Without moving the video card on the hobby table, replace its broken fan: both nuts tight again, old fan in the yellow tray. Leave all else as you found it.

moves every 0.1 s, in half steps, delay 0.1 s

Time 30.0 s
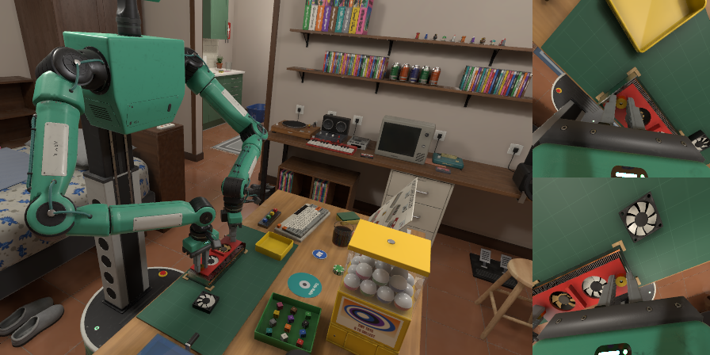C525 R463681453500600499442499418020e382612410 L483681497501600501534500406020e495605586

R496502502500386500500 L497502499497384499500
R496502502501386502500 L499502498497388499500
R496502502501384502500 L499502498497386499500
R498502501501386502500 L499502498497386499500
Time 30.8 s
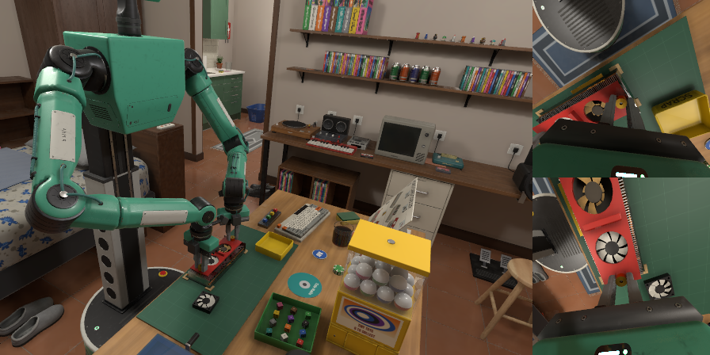C525 R463681453500600499589500455020e393597400 L482681497500600501587500549020e476621589

R497502499501386502500 L499502498499384498500
R497502499501386502500 L500502500499386498500e441530484
R497502499501386502500 L500502500497386499500
R497502499501386502500 L500502500497386499500
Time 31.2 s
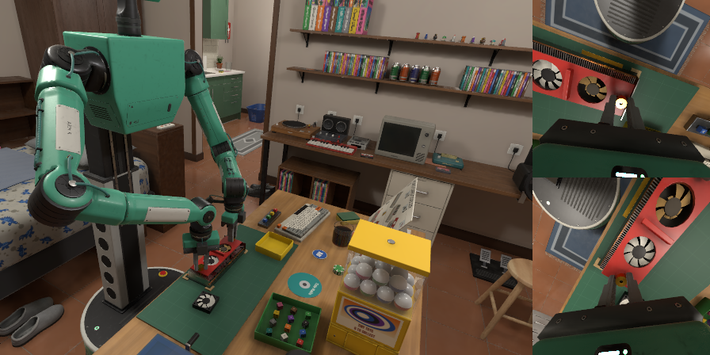C525 R463681453500600500592500540020e399590397 L482681496500600501519499598020e462629587

R497502499501386502500 L500502500497386499500
R497502499498384501500 L500502500497386499500e430520468
R497502499500386500500 L500502500499386498500
R497502499500386500500 L498502501497386499500
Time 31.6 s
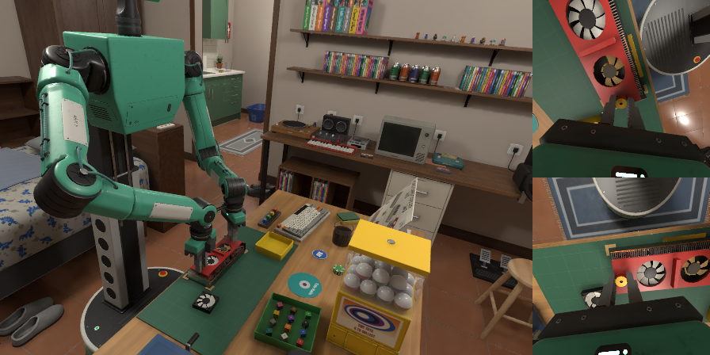C525 R463681453500600500530500596020e405583396 L482681496500600500439500579020e446635581

R497502499500386500500 L498502501497386499500e426508456
R497502499500386500500 L498502501499386498500
R497502499500394500500 L498502501499394498500e435498451
R497502499498434501500 L496504502499434498500
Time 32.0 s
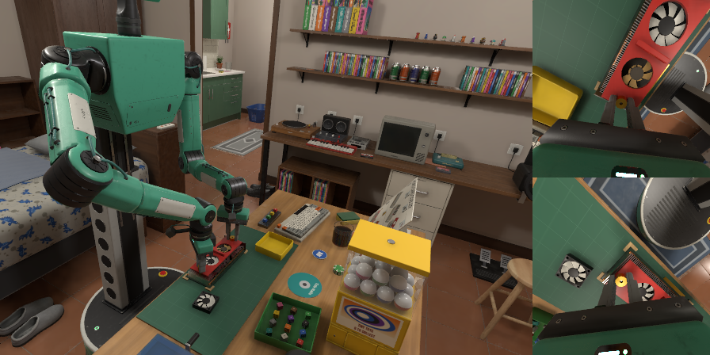C525 R463681453500600500447500585020e411576395 L483681496500600500400500505020e429636572

hold
hold
hold
R498502501500500500510 L496504502500502500510
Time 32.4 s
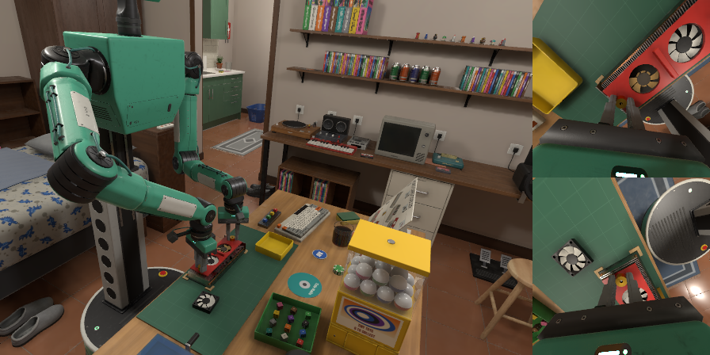C525 R463681453500600500432500573020e414573396 L483681496500600500401500485020e424636568

hold
L498502501
hold
R502502504498526501500 L501500502499526498500
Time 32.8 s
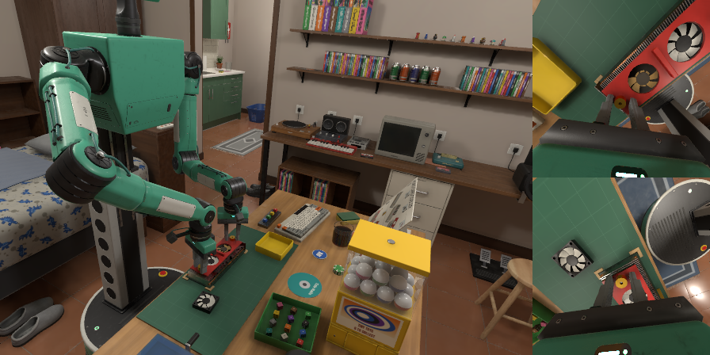C525 R462681453500600500431500573030e413574395 L482681496500600500401500485030e424636568

R499502503498572501500 L501500502500572500500
R499502503498604501500 L501500502500604500500e573500547
R499500503499614498500 L501502502500614500500
R499500503499614498500 L499502503501614502500
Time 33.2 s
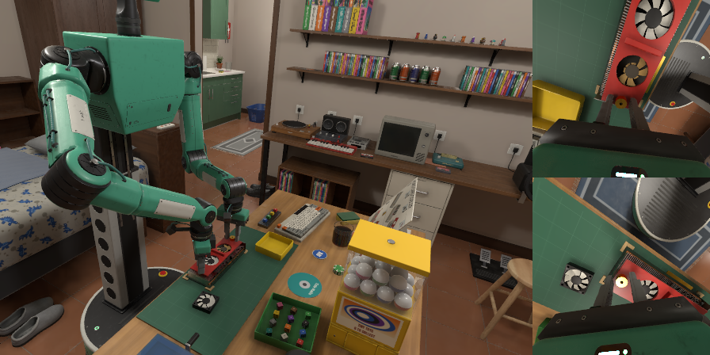C525 R462681453499600499482500598030e410577396 L482681496501600500409501541030e432637574

R498502501500612500500e477522499 L498500501501612502500e583484539
R499502503500614500500 L498500501500616500500
R499502503497616499500 L499502503501616502500
R499500503497614499500 L499502503501612502500
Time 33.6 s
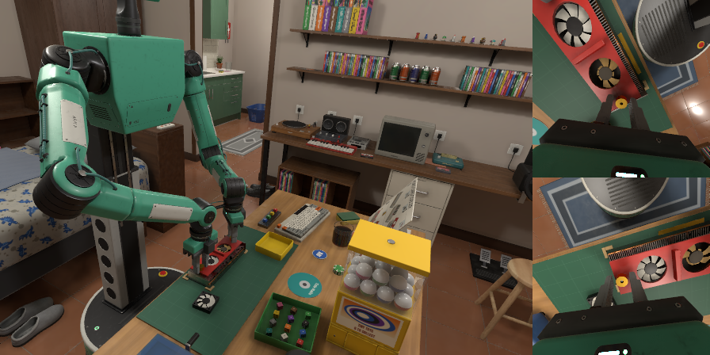C525 R462681453499600500563501578030e404584396 L482681496501600500472500596030e449634583

R498500501499612498500 L498500501501612502500e579470520
R500502500499612498500 L498500501501612502500
R499502503500614500500 L501500502501612502500
R499502503500614500500 L501500502500614500500
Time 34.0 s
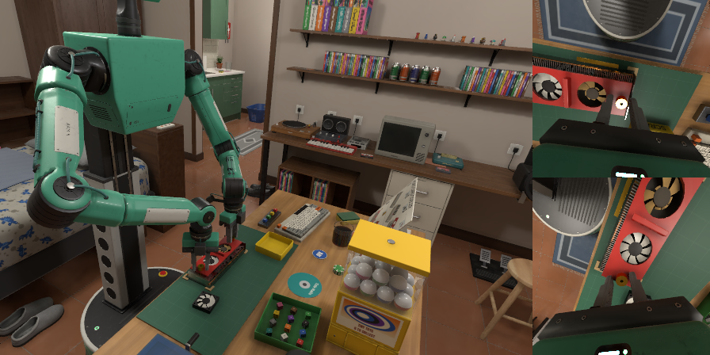C525 R462681453500600500600500503030e398591397 L482681496501600501554499584030e465628588

R498502501497614499500 L498500501500616500500
R500502500497614499500 L498500501501614502500
R499500503499616498500 L501502502501614502500
R499500503499614498500 L498502501500614500500
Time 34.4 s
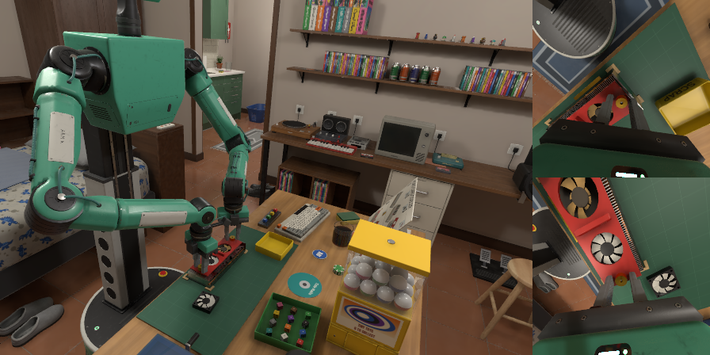C525 R462681453499600500567500425030e392599400 L482681496501600500599499512030e478620589

R499502503498612501500 L498500501500612500500e555454493
R499502503498614501500 L498500501502614499500
R500502500497614499500 L501500502502614499500
R498502501497614499500 L498500501501614502500
